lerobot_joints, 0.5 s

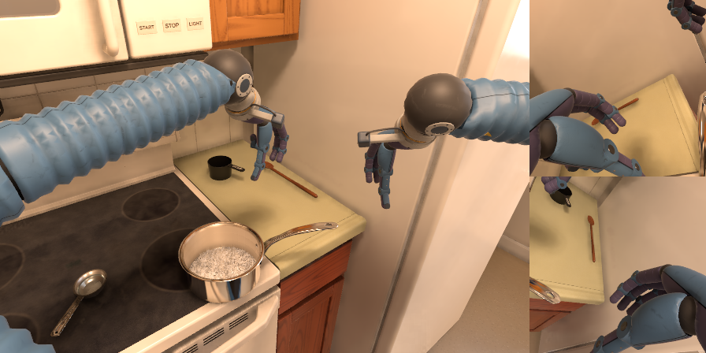R joints 129 13 -82 106 -94 93 -96, 559 175 256, 0 -2 -100, 99 16 0, 74, tips 15 -2 143, 23 87 143, 6 86 142, -10 86 137. L joints 8 120 23 114 119 -58 12, 590 412 270, 2 -1 -100, -93 38 -2, 74, tips 15 2 143, 24 -86 142, 6 -86 142, -9 -32 71. Torso joints 235. Camera -33 323 631, 84 12 -53, 15 -99 1
{"right_j1.pos": 129.2, "right_j2.pos": 13.5, "right_j3.pos": -82.3, "right_j4.pos": 106.4, "right_j5.pos": -94.4, "right_j6.pos": 92.8, "right_j7.pos": -95.6, "right_grip.pos": 64, "right_thumb_x.pos": 15.1, "right_thumb_y.pos": -2.4, "right_thumb_z.pos": 142.8, "right_index_x.pos": 22.9, "right_index_y.pos": 86.6, "right_index_z.pos": 142.5, "right_middle_x.pos": 5.8, "right_middle_y.pos": 86.3, "right_middle_z.pos": 142.1, "right_ring_x.pos": -10.3, "right_ring_y.pos": 86.3, "right_ring_z.pos": 137.4, "left_j1.pos": 7.9, "left_j2.pos": 119.8, "left_j3.pos": 23.2, "left_j4.pos": 114.3, "left_j5.pos": 118.7, "left_j6.pos": -57.8, "left_j7.pos": 12.2, "left_grip.pos": 63, "left_thumb_x.pos": 15.1, "left_thumb_y.pos": 2.4, "left_thumb_z.pos": 142.6, "left_index_x.pos": 23.8, "left_index_y.pos": -86.4, "left_index_z.pos": 142.1, "left_middle_x.pos": 6.4, "left_middle_y.pos": -86.3, "left_middle_z.pos": 142.1, "left_ring_x.pos": -8.5, "left_ring_y.pos": -31.5, "left_ring_z.pos": 70.7, "t1.pos": 234.5}

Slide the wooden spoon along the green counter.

{"right_j1.pos": 126.9, "right_j2.pos": 9.0, "right_j3.pos": -83.8, "right_j4.pos": 103.4, "right_j5.pos": -97.3, "right_j6.pos": 89.6, "right_j7.pos": -97.5, "right_grip.pos": 49, "right_thumb_x.pos": 15.1, "right_thumb_y.pos": 4.9, "right_thumb_z.pos": 143.1, "right_index_x.pos": 22.8, "right_index_y.pos": 77.4, "right_index_z.pos": 142.6, "right_middle_x.pos": 5.8, "right_middle_y.pos": 78.1, "right_middle_z.pos": 142.1, "right_ring_x.pos": -10.3, "right_ring_y.pos": 78.0, "right_ring_z.pos": 137.4, "left_j1.pos": -11.6, "left_j2.pos": 124.2, "left_j3.pos": 31.0, "left_j4.pos": 104.2, "left_j5.pos": 124.0, "left_j6.pos": -48.8, "left_j7.pos": -2.3, "left_grip.pos": 46, "left_thumb_x.pos": 15.3, "left_thumb_y.pos": -8.4, "left_thumb_z.pos": 144.3, "left_index_x.pos": 23.7, "left_index_y.pos": -75.3, "left_index_z.pos": 142.1, "left_middle_x.pos": 6.4, "left_middle_y.pos": -76.4, "left_middle_z.pos": 142.1, "left_ring_x.pos": -8.5, "left_ring_y.pos": -31.5, "left_ring_z.pos": 70.8, "t1.pos": 235.0}
